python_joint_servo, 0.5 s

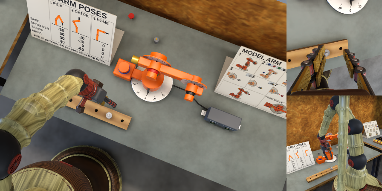R joints 1 14 28 106 -31 37 30, 520 -92 167, -1 -31 -95, -9 -95 31, 42. Torso joints 269. Base. Camera 403 -298 1417, 16 6 -99, 36 -93 0
arm.servo_j([0.014, 0.236, 0.482, 1.855, -0.542, 0.645, 0.524])
arm.gripper.move(0.042)
torso.move(0.269)
base.move(0.000, 0.000, 0.000)

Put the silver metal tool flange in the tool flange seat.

arm.servo_j([0.217, 0.278, 0.493, 1.944, -0.008, 0.423, -0.080])
